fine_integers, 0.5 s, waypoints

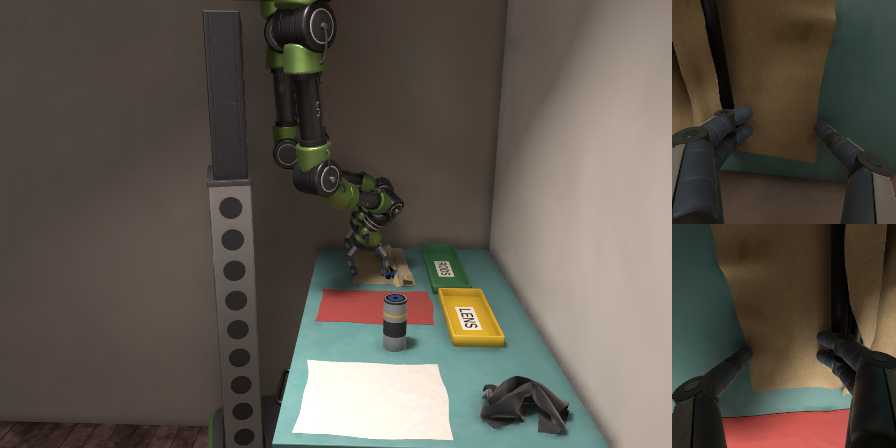R 308 4 819, 4 -1 -100, 97 -25 4, 70, tips 0 -43 145, 12 44 147, -12 44 146. L 339 184 819, 4 -1 -100, -97 25 -4, 67, tips 0 42 146, 12 -42 147, -12 -42 147. Base. Camera -136 -1674 1491, 19 94 -28, 98 -20 -1
30771,381,81897,24564,19035,426,6965,0,-4309,14531,1151,4359,14656,-1152,4371,14629,33943,18418,81889,-19081,24643,-487,6713,0,4217,14586,1152,-4168,14659,-1151,-4244,14738,0,0,0

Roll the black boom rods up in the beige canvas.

31161,-2061,85925,23860,18362,1496,7160,0,-4409,14531,1152,4388,14658,-1152,4410,14630,35257,18475,85822,-18639,24296,-1457,6823,0,4194,14648,1151,-4127,14643,-1152,-4328,14635,-2,-18,5
